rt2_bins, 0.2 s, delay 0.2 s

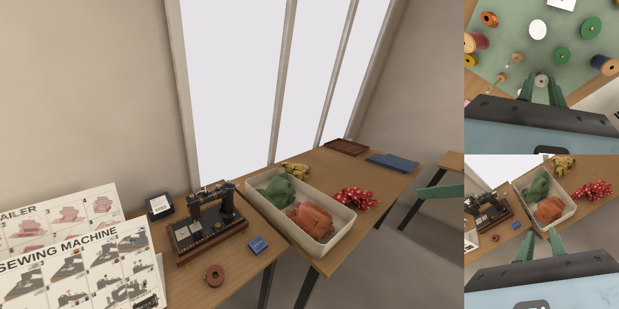R 376 -409 1249, 66 17 -73, 24 -97 -1, 30. L 20 814 846, 0 0 -100, -44 -90 0, 27. Base. Camera 119 2 1462, 89 2 -45, 2 -100 0

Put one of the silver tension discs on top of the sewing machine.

0 128 128 128 128 128 128 186 139 95 149 129 128 115 204 128 128 128
